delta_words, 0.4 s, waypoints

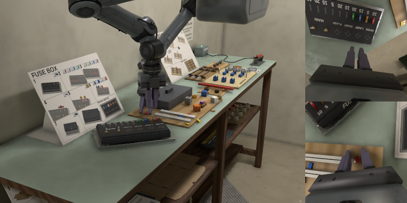R -25 621 1670, -14 82 -55, -97 1 26, 31. L 1 498 1410, 1 100 0, 96 -1 27, 14. Base. Camera 649, 0 33 95, 100 -1 0

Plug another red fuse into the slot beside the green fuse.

R right 2 up 13 away 1 tipaway 3 cw 9 tipright 6 L right 0 tipaway 0 B500500500
